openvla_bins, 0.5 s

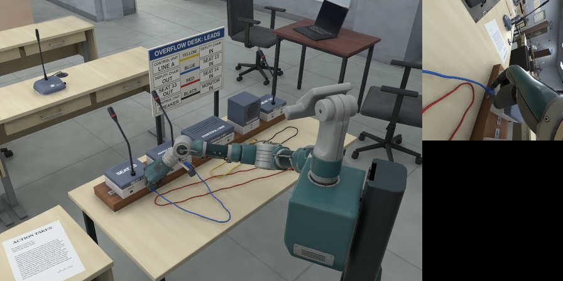R -230 185 1659, -26 60 75, -78 33 -53, 1, tips 18 35 123, 16 57 125, 6 45 63, -10 43 56, -22 42 51. Base. Camera 1128, 0 -84 -55

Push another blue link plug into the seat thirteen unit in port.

126 127 130 128 128 128 0 128 128 128 128 128 128 128 128 128 128 128 128 128 128 128 128 128 128
